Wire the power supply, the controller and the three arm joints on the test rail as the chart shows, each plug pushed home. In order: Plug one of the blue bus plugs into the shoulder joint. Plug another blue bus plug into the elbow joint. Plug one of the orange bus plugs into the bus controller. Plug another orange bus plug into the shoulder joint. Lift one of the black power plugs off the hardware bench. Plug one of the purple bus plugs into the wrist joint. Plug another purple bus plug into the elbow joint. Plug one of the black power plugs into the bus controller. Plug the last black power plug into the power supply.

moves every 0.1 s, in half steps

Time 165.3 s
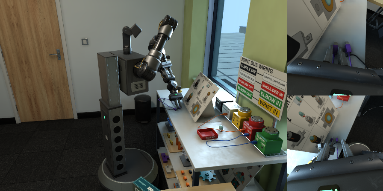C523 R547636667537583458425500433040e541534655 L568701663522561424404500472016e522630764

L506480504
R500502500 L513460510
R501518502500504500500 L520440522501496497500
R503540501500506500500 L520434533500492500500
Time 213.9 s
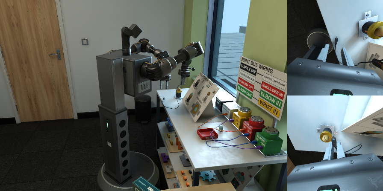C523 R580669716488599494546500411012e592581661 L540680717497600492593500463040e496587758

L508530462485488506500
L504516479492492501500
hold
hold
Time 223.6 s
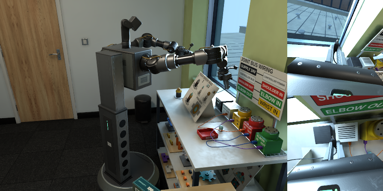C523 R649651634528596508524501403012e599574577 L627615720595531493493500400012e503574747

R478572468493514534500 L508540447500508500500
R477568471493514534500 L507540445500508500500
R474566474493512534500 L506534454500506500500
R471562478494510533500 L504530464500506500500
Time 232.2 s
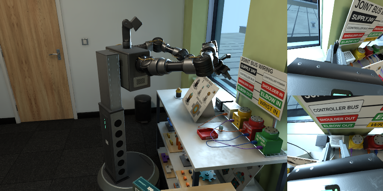C523 R641622613564573524535500406029e576580540 L638624671590531468467500406012e526581728

hold
hold
hold
hold
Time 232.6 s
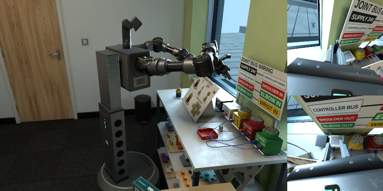C523 R641622613564573524535500406029e576580540 L637624671590531468467500406012e526581728

L499500503
L499500503
B500500498
R499498498 L499498503 B500500497
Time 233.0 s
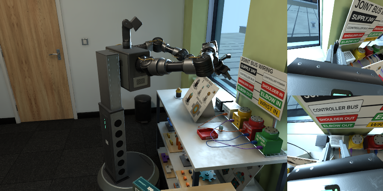C523 R641622613564573524535500406029e576580540 L637624671590531468467500406012e526581728

R498498494 L500498504 B500500496
R498500494 L499498507500498500500 B500500496
R498500494500502500500 L497500508 B500500495
R498500496 L498500510500498500500 B500500494
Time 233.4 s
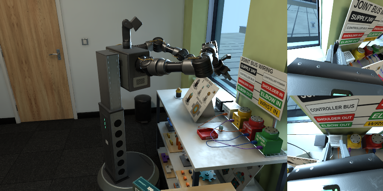C523 R640622609565573523534500406029e574580538 L638624670590531468466500406012e527581728

R498498496 L499500513500498500500 B500500493
R498498494 L498500516500498500500 B500500493
R498498494 L497500519500498500500 B500500492
R498500494 L496498521500496500500 B500500491
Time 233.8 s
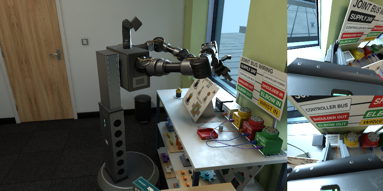C523 R639622604565573521531500405029e571581535 L638624669589531467465500406012e528581729

R498500494500502500500 L496498521500496500500 B500500490
R498500494 L495500524500496500500 B500500489
R498500494 L497500528500496500500 B500500488
R499500494 L497498529500496500500 B500500488
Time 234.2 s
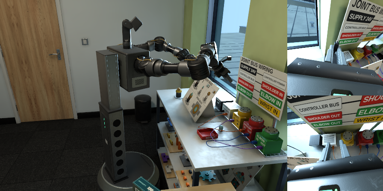C523 R637622597566573518527500404029e567581530 L638624668589531467465500406012e530580730

R498498496 L495498530500496500500 B500500487
R498498496 L495500535500494500500 B500500486
R498500496500502500500 L494500537500494500500 B500500485
R498500496 L495500539500494500500 B500500485
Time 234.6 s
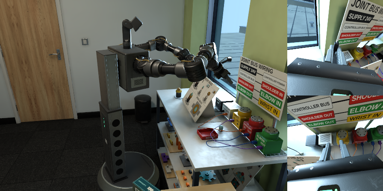C523 R635622588567573515522500403029e561582525 L638624667589531466465500406012e533579731

R497500497 L496498541500494500500 B500500484
R497498497 L497500543500494500500 B500500483
R498498496 L495500544500492500500 B500500483
R498500496 L493500544500492500500 B500500483
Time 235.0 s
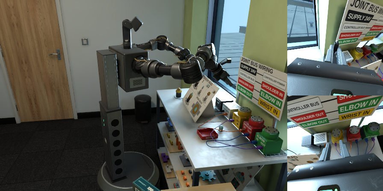C523 R631622578568573512517500401029e555582520 L638624666589531466464500407012e535578733

R498500496 L493498549500492500500e490484528 B500500482
R497500497 L495500550500492500500 B500500481
R496500495500502500500 L495500550500492500500 B500500480
R498500494 L493500551500492500500 B500500479
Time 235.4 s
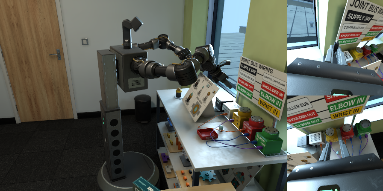C523 R627622568568573508511500401029e547582514 L638624666589531466464500407012e539576734

R498500496 L493498555500492500500 B500500479
L494500557500492500500 B500500479
R497500499 L493500560500492500500 B500500478
L493500560500490500500 B500500478
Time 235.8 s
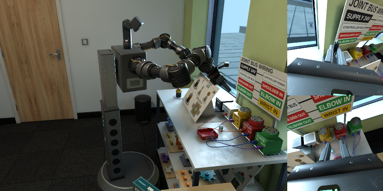C523 R621622556569573503504500400029e537583508 L638624665589531465463500407012e542575737

R497498497 L493500560500490500500 B500500478
L493500560500490500500 B500500477
R499500498 L493500564500490500500e487488536 B500500477
R499500498 L493498564500490500500 B500500477
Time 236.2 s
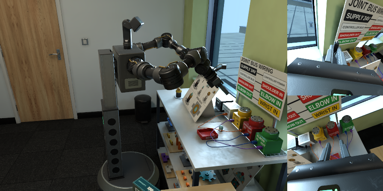C523 R614622544569573498497500400029e527583502 L638624665589531465464500407012e546573739

L493498566500490500500 B500500476
R497500499500502500500 L493500564500490500500 B500500475
R497500499 L493500566500490500500 B500500475
L491500567500490500500 B500500476
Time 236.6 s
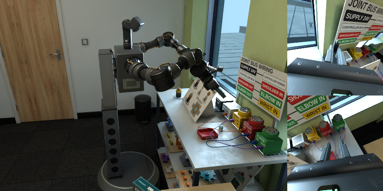C523 R605622532568573492489500401029e516583497 L638624664588531465463500407012e550572741

L492500569500488500500 B500500475
L492500569500488500500e483486538 B500500475
R499498498 L492500569500488500500e482488540 B500500475
L493498570500490500500e482492545 B500500475
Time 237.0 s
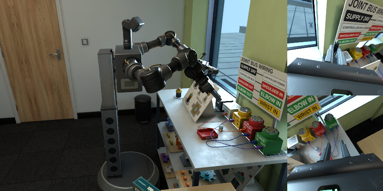C523 R596622521567573487481500402029e504583493 L638623664589531465464500407012e554570742

L493500570500490500500 B500500475
L493500570500490500500 B500500475
R499500503 L491502571500488500500 B500500475
L491500571502488499500 B500500475
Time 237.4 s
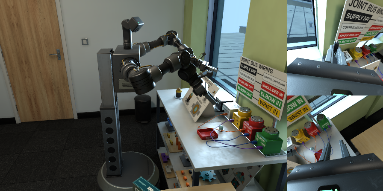C523 R586622510566573482474500404029e492583489 L638624665589531465463500407012e558570744

L492498569502488499500 B500500475
L492498569500490500500e480492541 B500500475
L492500569500490500500 B500500475
L493500570500488500500 B500500476
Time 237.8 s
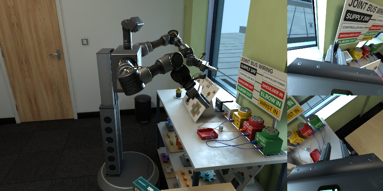C523 R575622501565573477466500406029e480583487 L638624665589531465463500407012e561569745

L493500570500488500500 B500500476
R501500502 L492500569500490500500 B500500476
L491500567500490500500 B500500476
L491500567500490500500e477494542 B500500476
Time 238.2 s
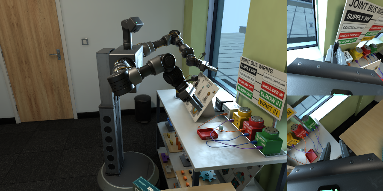C523 R564622493563573472459500409029e468583486 L638623665589531465463500407012e564569747

R500498500 L491500567500488500500 B500500477
R503498501 L493498566500488500500 B500500477
L493500566501490502500 B500500477
L493500564500490500500 B500500478
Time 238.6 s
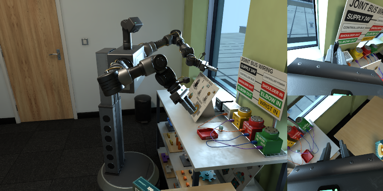C523 R553622485561573468453500412029e457583485 L638623666589531466464500407012e567569748

R503500501 L493500564500490500500 B500500479
R503500503500498500500 L492500562500490500500 B500500479
L493500560500490500500e476500541 B500500479
L494500557500490500500e477500538 B500500479
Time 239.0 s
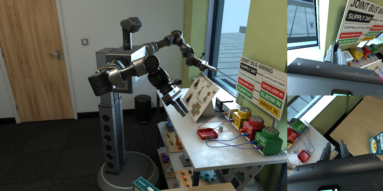C523 R544622480559573465449500414029e447583485 L638624667589531466464500407012e569570750

R501500502 L494500557500490500500e477502538 B500500480
R503500501 L494500557500490500500e476504541 B500500481
R503500503 L494500557500492500500 B500500482
R503498503 L494500557500492500500 B500500482
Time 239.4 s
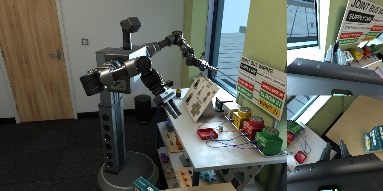C523 R534622475557573461443500418029e438583486 L638623667589531467465500406012e570571752

R503498503 L492500553500492500500 B500500482
R503500501 L493500549500492500500 B500500483
R503500501500498500500 L494500548500492500500 B500500484
R504500500 L494500546500492500500 B500500485
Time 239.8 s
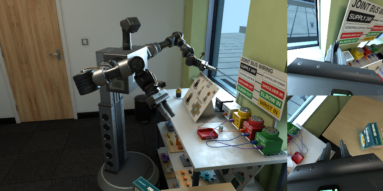C523 R526622472555573459440500420029e430582487 L638624668589531467465500406012e571574754

R505500502 L495500545500492500500e478504531 B500500485
R505500502 L495500544500492500500 B500500486
R503500503 L496500541500494500500 B500500487
R505500502 L495500539500494500500 B500500488
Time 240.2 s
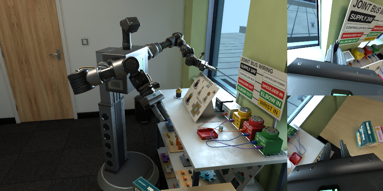C523 R518622469553573456436500423029e424582488 L638624669589531468466500406012e571575756

L497498538500494500500 B500500488
R505498502 L495500535500494500500 B500500489
R504500500500498500500 L496500532500494500500 B500500490
R504500500 L495500530500494500500 B500500491
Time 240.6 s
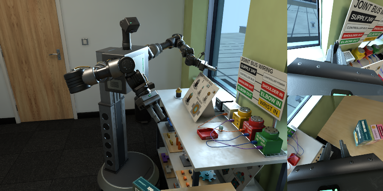C523 R514622467552573455434500425029e420581489 L637624670590531468466500406012e571578757

R503500501 L497500529500496500500 B500500491
R503500503 L496500526500496500500 B500500492
R506500504 L495500524500496500500 B500500494
R507500501 L497500523500496500500 B500500495
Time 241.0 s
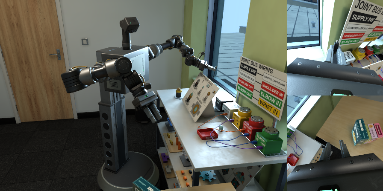C523 R510622466551573454433500426029e416581490 L637624672590531469467500406012e571580759

R507500501500498500500 L498500520 B500500495
L498500516500498500500 B500500495
R503500501 L498498512 B500500497
R503500501 L498498512500498500500 B500500498
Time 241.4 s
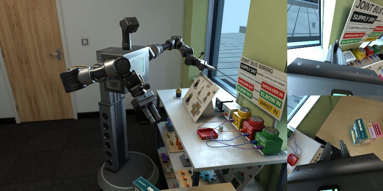C523 R509622466551573454432500426029e415581490 L637624673590531469467500406012e570582760

R505500502 L498500512500498500500
R508498503 L499500509
R505498502500498500500 L501500506500498500500
R503498501
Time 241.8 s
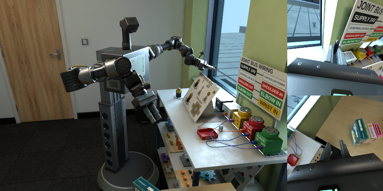C523 R510622466551573454433500426029e416580490 L637624674590531470468500405012e569583761

R503500501 L499500503
hold
L498500501
hold
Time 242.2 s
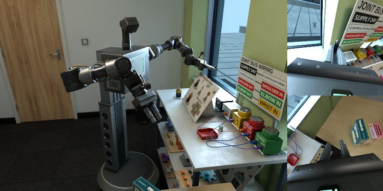C523 R510622466551573454433500426029e416580490 L637624675590531470469500405012e569583761

hold
hold
L504504498501498508500
L507510497503496518500e526464465
L512516497505492526500e533456451
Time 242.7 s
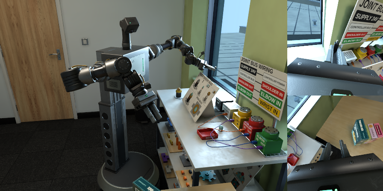C523 R510622466551573454433500426029e416580490 L637624674589536471469499405012e571580759

L514520498508488534500e540458440
L516520497509486537500e540462435
L514520498510486539500e532458438
L514520496508488540500e525456441
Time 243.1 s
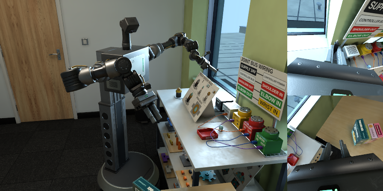C523 R510622466551573454433500426029e416580490 L640628674581555479476497403012e578572747

L511518495508488538500
L511518495508488538500
L511518495508488538500
L511518495508488538500
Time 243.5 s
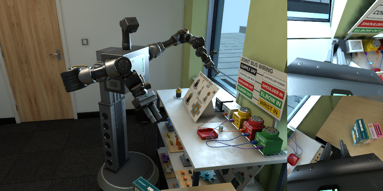C523 R510622466551573454433500426029e416580490 L643632673562578490487497401012e582565736

L510522493508488538500
L508532492506490539500
L503544492505490537500
L498562490503488538500
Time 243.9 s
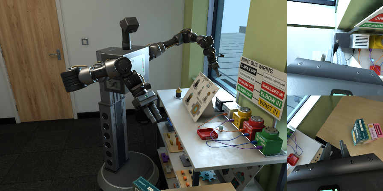C523 R510622466551573454433500426029e416580490 L644639671539592497495499400012e587564724

L493576490503488538500
L490586487501488539500
L487590486500490537500
L482588484498490536500e524548433
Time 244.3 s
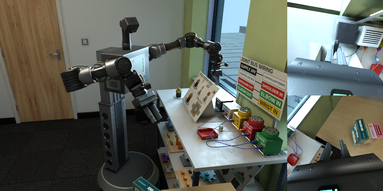C523 R510622466551573454433500426029e416580490 L643656668512599500503500400012e593572711

L474580481499492533500
L466570477498492531500
L459562476498494527500
L459554474499494522500
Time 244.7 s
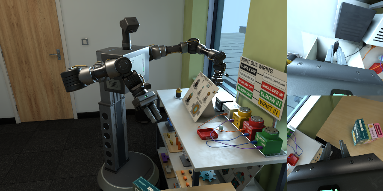C523 R510622466551573454433500426029e416580490 L636671664490599499509500400012e596582699

L462550473498496520500
L474548474
L487544479500498504500
L498540481
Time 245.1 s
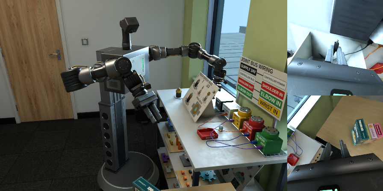C523 R510622466551573454433500426029e416580490 L631681659481598498511500401012e597589693

L506538482500500496500
L507538482499500494500
L507538482499500494500
L508538483499500494500
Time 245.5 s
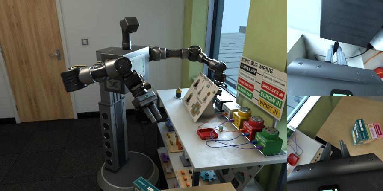C523 R510622466551573454433500426029e416580490 L632689655483599498511500401012e597595689

L507532486501498493500
L502520490
hold
hold
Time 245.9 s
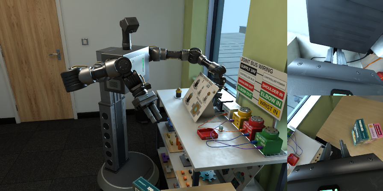C523 R510622466551573454433500426029e416580490 L633693653486599499512500401012e597598687

hold
L507498501
L512498502
L512500503
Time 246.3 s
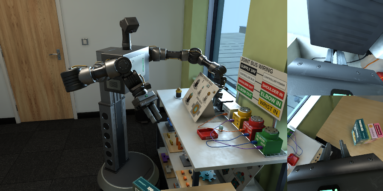C523 R510622466551573454433500426029e416580490 L634693653486599498512500401012e597598686

L512500502500502500500
L512500502
L512500502
L513500501
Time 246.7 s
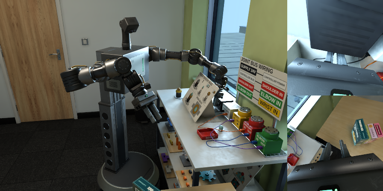C523 R510622466551573454433500426029e416580490 L636693653485599499511500401012e596599684

L516500502
hold
hold
hold
L516500502
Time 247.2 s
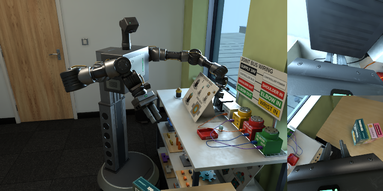C523 R510622466551573454433500426029e416580490 L636693654485599499511500401012e596600682

L519498503
L519500503
L519500503
L516500502
